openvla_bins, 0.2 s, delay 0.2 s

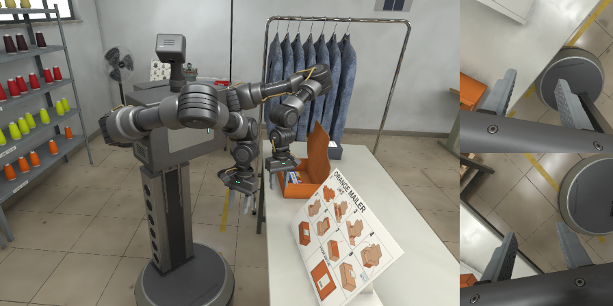R 29 194 1022, -12 94 32, -81 -28 51, 50. L 197 129 1150, 1 92 38, -94 13 -31, 49. Base. Camera 795, 2 -89 -45

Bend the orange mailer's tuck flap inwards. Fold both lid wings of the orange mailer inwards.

129 127 129 127 126 128 115 128 128 128 128 128 128 114 128 128 145
